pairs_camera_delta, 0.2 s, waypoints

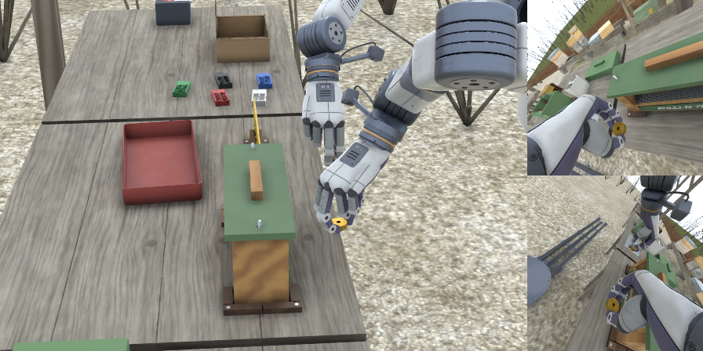R 128 -38 1644, 1 89 46, 1 46 -89, 19, tips 14 30 124, 23 64 125, 6 63 125, -10 43 56, -22 41 51. L 124 74 1419, 1 89 45, 82 -27 51, 18, tips 16 -30 124, 25 -64 126, 5 -61 125, -10 -43 56, -22 -42 51. Base. Camera 850, -1 -89 -45

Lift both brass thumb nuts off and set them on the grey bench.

R: position x=+2 y=+14 z=+5 rotation rx=-0.3 ry=+13.8 rz=+7.1 grip=-14 thumb thumb_x=+2 thumb_y=+18 thumb_z=-6 index index_x=-2 index_y=-9 index_z=-3 middle middle_x=+1 middle_y=-8 middle_z=-3 ring ring_x=+0 ring_y=+0 ring_z=+0 little little_x=+1 little_y=+0 little_z=+1 | L: position x=+0 y=+19 z=+11 rotation rx=+0.2 ry=+12.5 rz=+6.3 grip=-15 thumb thumb_x=+2 thumb_y=-18 thumb_z=-6 index index_x=-3 index_y=+11 index_z=-3 middle middle_x=+0 middle_y=+5 middle_z=-2 ring ring_x=+0 ring_y=+1 ring_z=+0 little little_x=+0 little_y=+0 little_z=+0 | base forward=+0 left=+0 turn_left=+0.0
